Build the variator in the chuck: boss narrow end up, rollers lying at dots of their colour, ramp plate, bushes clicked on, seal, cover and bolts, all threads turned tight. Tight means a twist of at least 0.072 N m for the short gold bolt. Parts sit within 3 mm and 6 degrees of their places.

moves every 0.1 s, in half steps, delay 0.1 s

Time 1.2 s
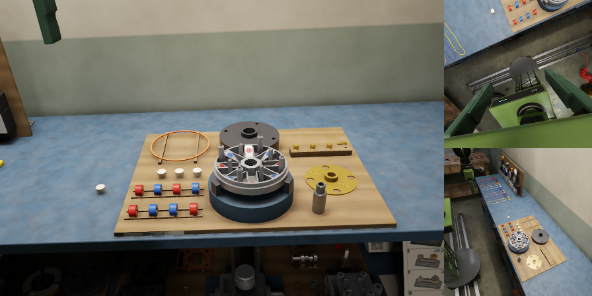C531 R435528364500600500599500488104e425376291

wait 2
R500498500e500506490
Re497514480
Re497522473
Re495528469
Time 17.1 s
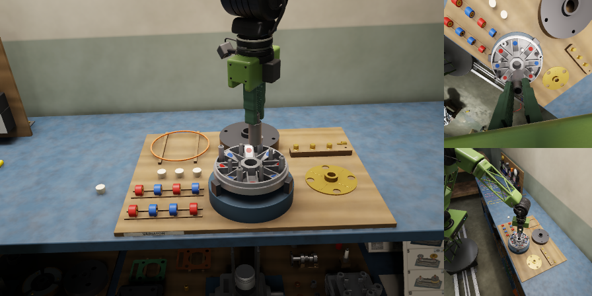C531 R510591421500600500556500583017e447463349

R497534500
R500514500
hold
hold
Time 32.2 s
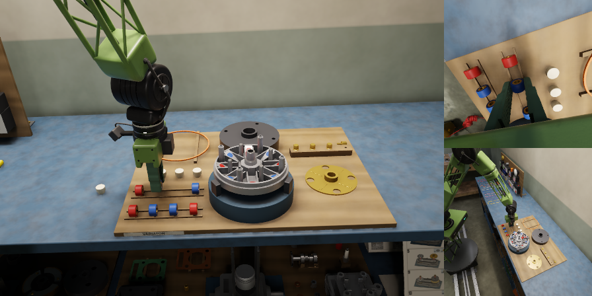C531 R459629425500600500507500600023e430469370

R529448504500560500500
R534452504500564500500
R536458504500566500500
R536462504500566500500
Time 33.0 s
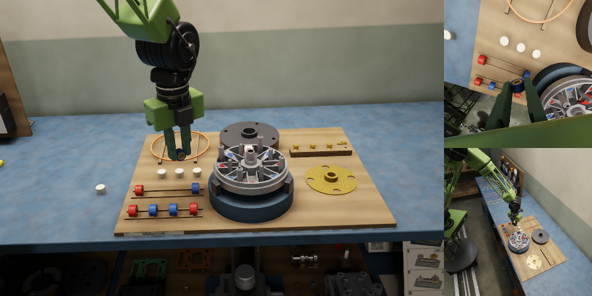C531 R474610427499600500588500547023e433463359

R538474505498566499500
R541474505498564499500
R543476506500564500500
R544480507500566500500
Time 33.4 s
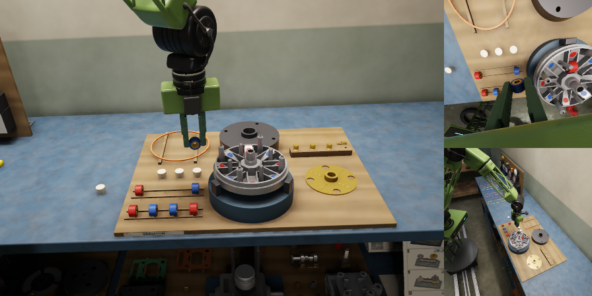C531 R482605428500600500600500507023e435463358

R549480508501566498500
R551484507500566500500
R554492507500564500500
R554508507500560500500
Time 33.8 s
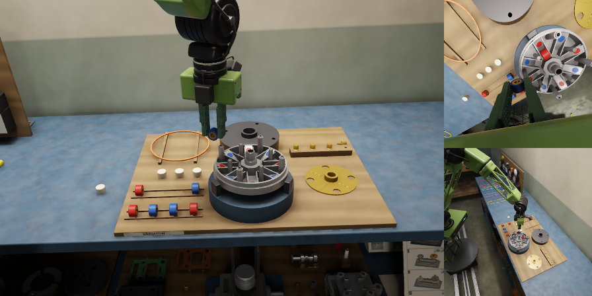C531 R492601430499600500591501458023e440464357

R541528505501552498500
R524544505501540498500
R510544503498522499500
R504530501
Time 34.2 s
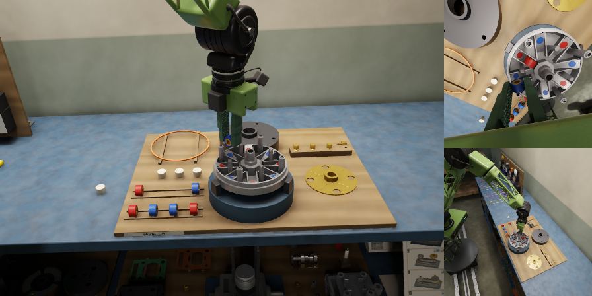C531 R500608431500600500571500430023e446469360

R500514500
hold
hold
hold
R500504500
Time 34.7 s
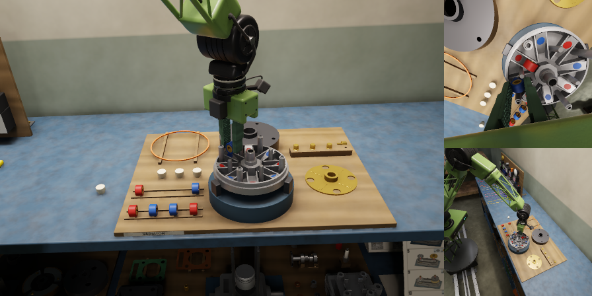C531 R500611431500600500571500429023e448471362

R500510500
R500512500
R500510500
R500506500
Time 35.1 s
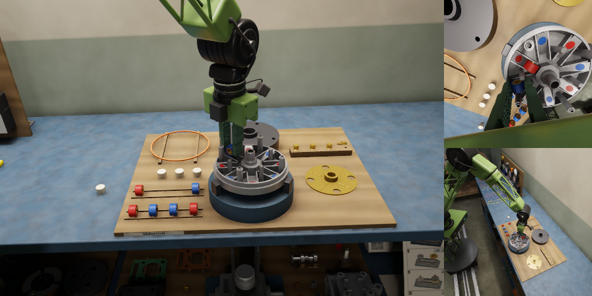C531 R500613431500600500571500429023e448471363

hold
hold
hold
R500500500502500501510
R500500500502500501506
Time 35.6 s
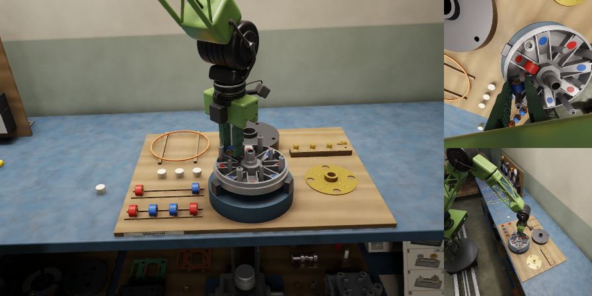C531 R500613431500600500571500429023e448472363

R500500500500500500500
hold
R500500500500500500510
R500496500
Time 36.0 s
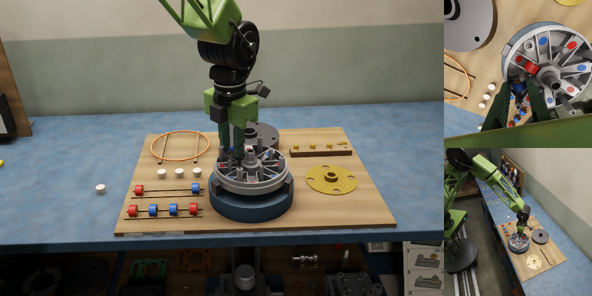C531 R500613431500600500571500429030e449472363

R500490500
R499482502
R494468498500502500500
R485454497500508500500
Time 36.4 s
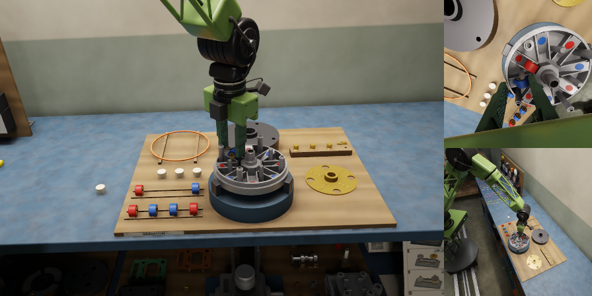C531 R500611431500600500571500429040e448471362

R464456496500516500500
R431472493500526500503
R407492490500536500500
R396510487500544500500
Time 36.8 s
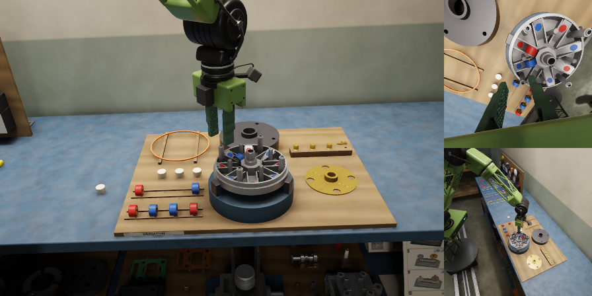C531 R492603430500600500562500421040e441465358

R393524488500548500500
R395534489500550500500
R399540489499550502500
R405550488499548502500
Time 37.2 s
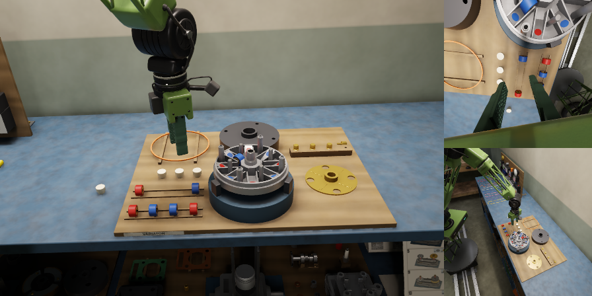C531 R469607427501600501531500405042e429461357

R414556490500542500500
R428558490500532500500
R453554493499522502500
R478542496500512503500
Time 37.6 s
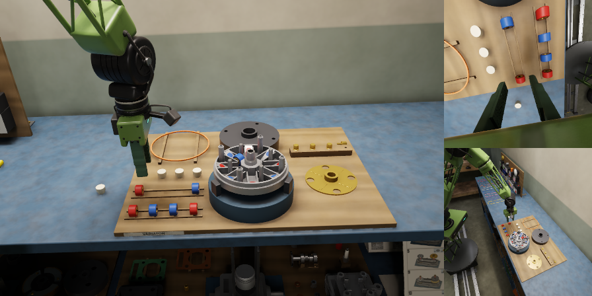C531 R451619425501600500501500400042e422462363

R493524500
R500510500500502500500
hold
R500498500
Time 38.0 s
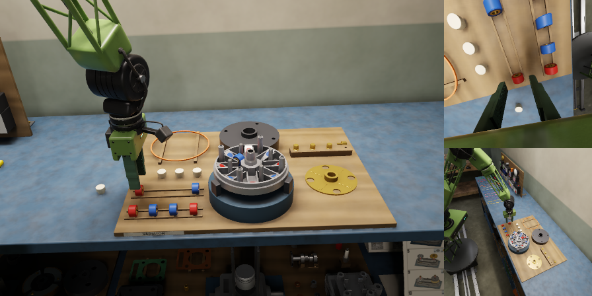C531 R448625425500600500495500400043e423465367

hold
hold
hold
R500508500500498500497
R500518500500498500494
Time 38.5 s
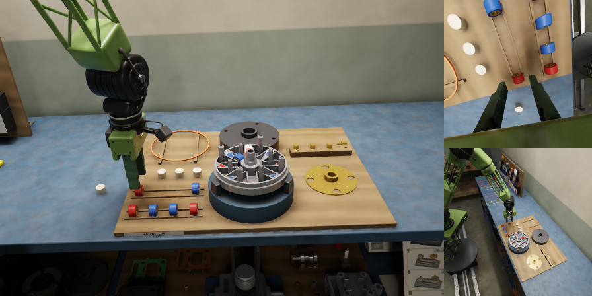C531 R448625425500600500495500400042e423465367

R497528500500498500500
R497532500500496500500
R499528502
R500518500500498500500
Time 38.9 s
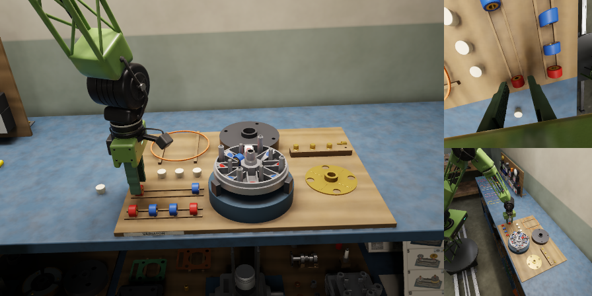C531 R447630425500600500497500400036e424467371

R498508499
R500504500
hold
hold
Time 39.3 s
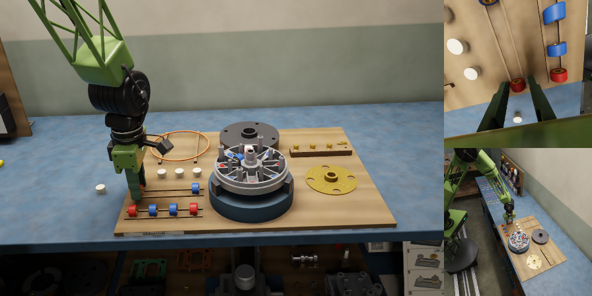C531 R447633425500600500498500400036e425469373

R500500500500500500463
hold
hold
hold
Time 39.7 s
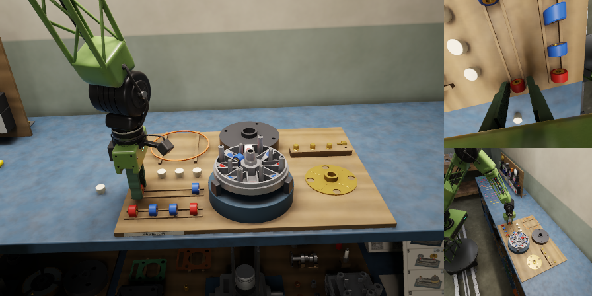C531 R447633425500600500498500400027e425469373

hold
hold
hold
hold
R500486500500504500500
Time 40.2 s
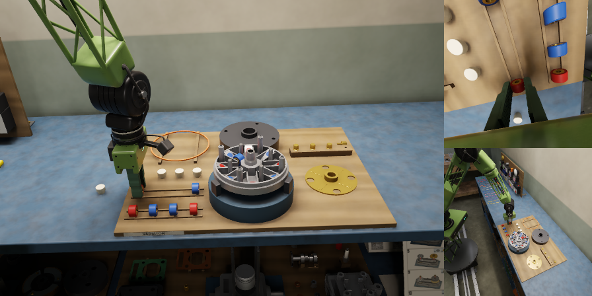C531 R447633425500600500498500400023e425469373

R506470499500510500500
R524448497500528500500
R544438497500548500500
R557438496500558500500
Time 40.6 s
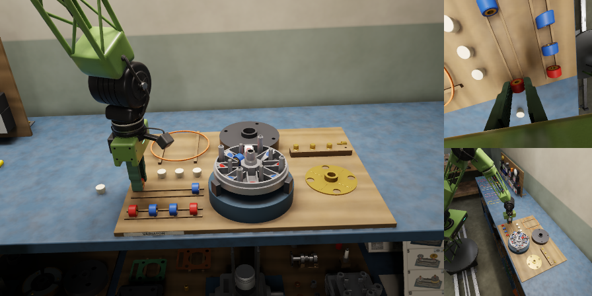C531 R450627425500600500488500401023e424466368

R562448495500562500500
R563458494500564500500
R563462494500564500500
R565466495500564500500
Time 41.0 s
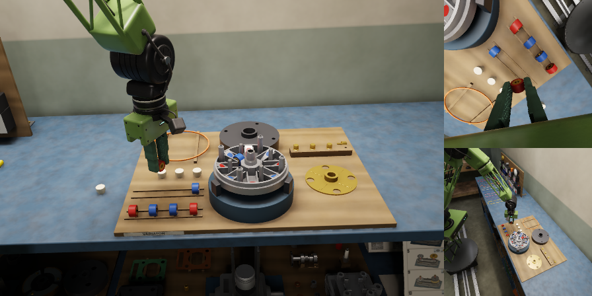C531 R462615424500600500445500416023e428462360

R567470496498564499500
R570472496498564499500
R571476494501564498500
R578482494501562498500
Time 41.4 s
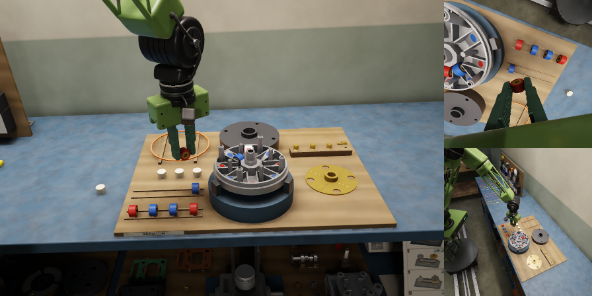C531 R479607423500600500410500457023e435461355

R579488493500558500500
R567506496500548500500
R550520496498534499500
R526526499498518499500
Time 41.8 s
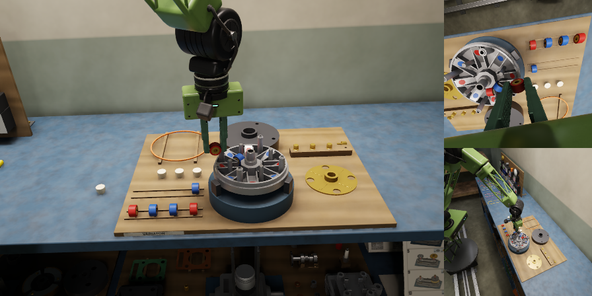C531 R493606421499600500400499492023e442464354

R508526499
R498514499
hold
hold
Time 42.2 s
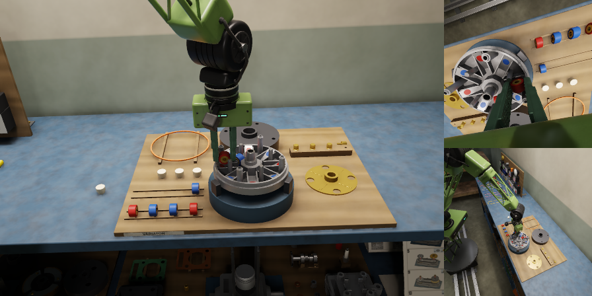C531 R496611421500600499400500500023e445466357

hold
R499504502
R499508502
R500512500
R500512500
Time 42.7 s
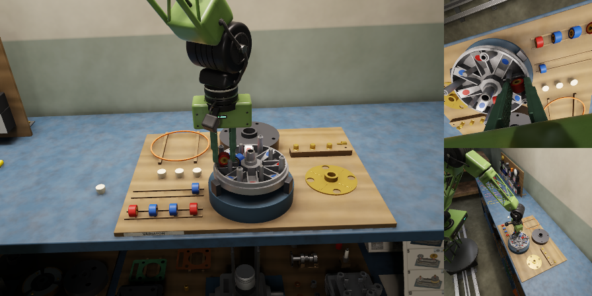C531 R496612421500600500400500500023e446467357

R500508500
hold
hold
hold
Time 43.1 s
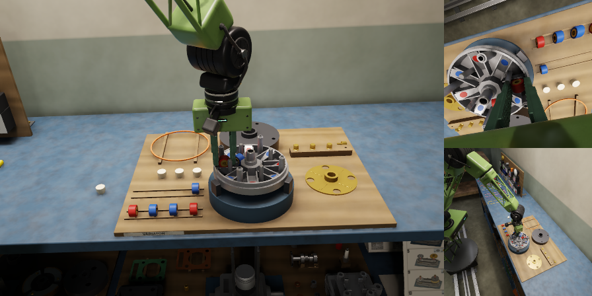C531 R496613421500600500400500500023e446467358

R500500500500500500510
R500500500500500500506
hold
hold
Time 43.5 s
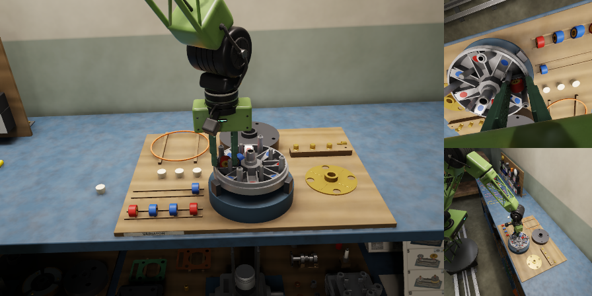C531 R496613421500600500400500500030e446467358

R500500500500500500510
R500498500
R500494500
R500486500
R500478500
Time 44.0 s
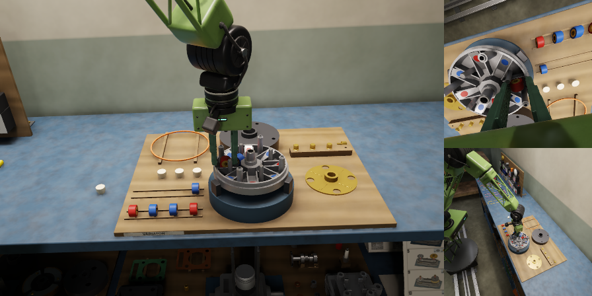C531 R496612421500600500400500500031e446467357

R497464500500490500500
R494454501500476500500
R485452504500458500500
R475462507500444500500
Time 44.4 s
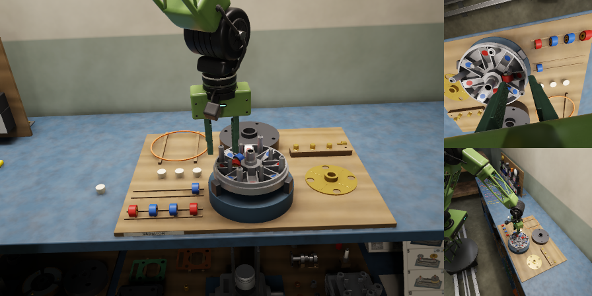C531 R494603421500600500402500482040e442463353

R465480507500438500500
R463494508500438500503
R463508508500438500500
R467518508500438500500
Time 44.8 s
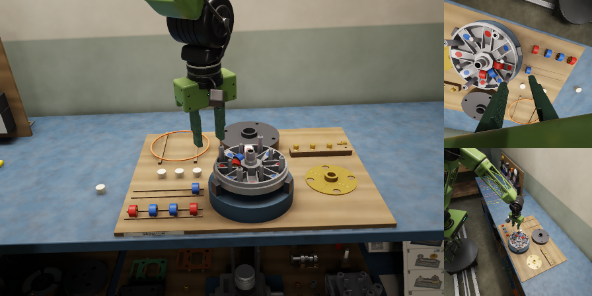C531 R488601423501600500417500445042e437461352

R471526506500438500500
R475532507499438502500
R480534503499438502500
R486538502502438501500
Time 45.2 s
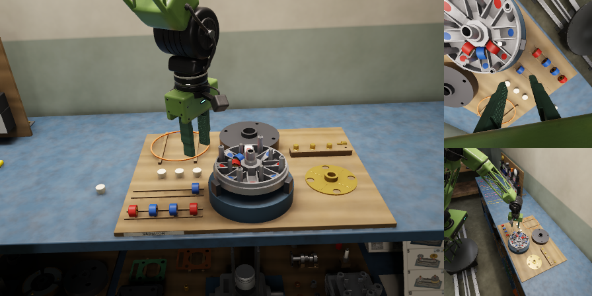C531 R482607424500600499450500413043e436462355

R489542502502438501500
R490548503500440500500
R493554503500454500500
R497556500500472500500
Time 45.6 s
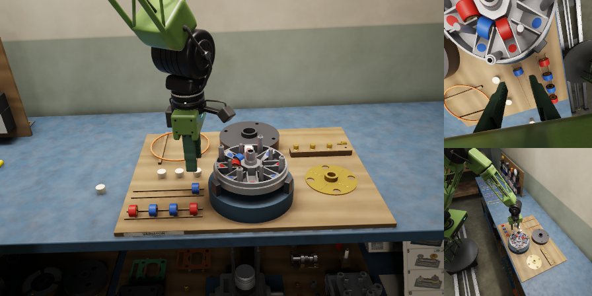C531 R479616425500600500493500400043e437465360

R500544500500488500500
R500530500500496500500
R500512500
R500504500
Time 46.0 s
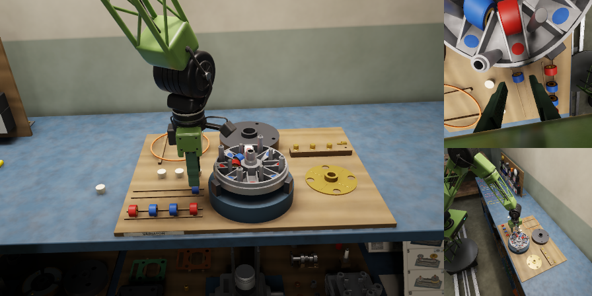C531 R479625425500600500502500400043e440470365

hold
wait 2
R500508500500500500497
R500518500500502500494
R500528500
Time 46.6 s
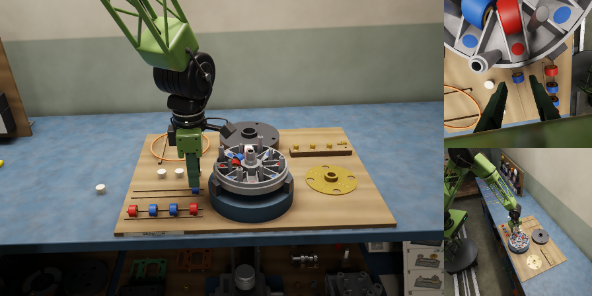C531 R479625425500600500502500400042e441470366

R498532499500502500500
R498528499
R499518502
R500508500
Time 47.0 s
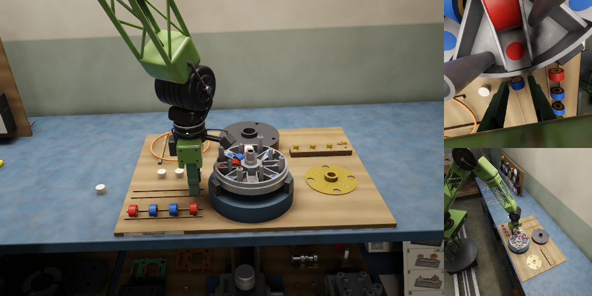C531 R479631425500600500500500400037e443473369

R500504500
hold
R500502500500502500463
hold
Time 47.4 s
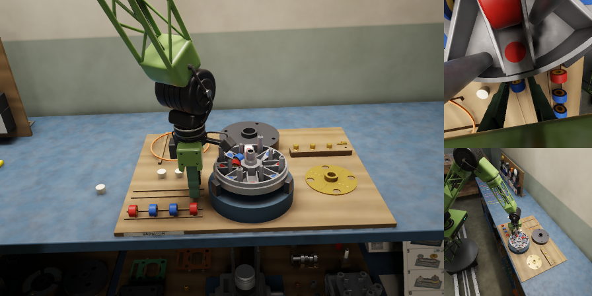C531 R479633425500600500500500400037e443474370

R500500500500500500500
hold
hold
hold
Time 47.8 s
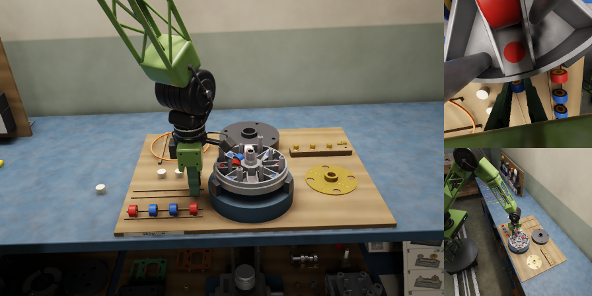C531 R479633425500600500500500400023e443474370

hold
hold
R500486500
R500470500500502500500
R503442500500510500500
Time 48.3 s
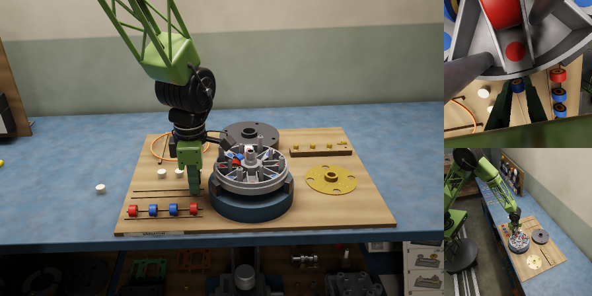C531 R479631425500600500500500400023e443473370

R507422497500522500500
R515408489500538500500
R528410481500550500500
R545420471500556500500
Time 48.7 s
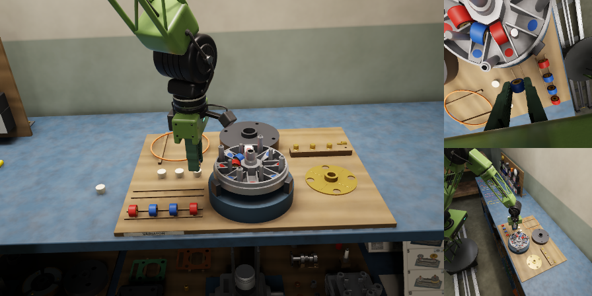C531 R481614423500600500479500402023e438466361

R560434461500558500500
R567460457500554500500
R567490457500548500500
R551522470500536500500
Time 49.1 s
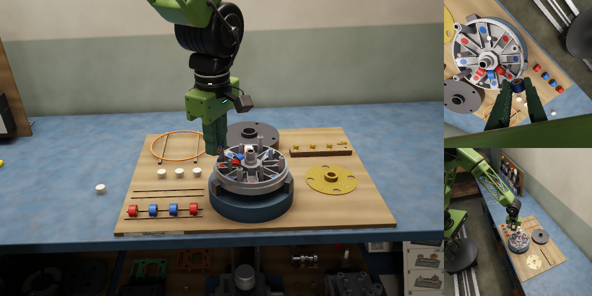C531 R494602415500600501441500419023e440460349

R531542481498524499500
R513542492498512499500
R504528498
R498514499
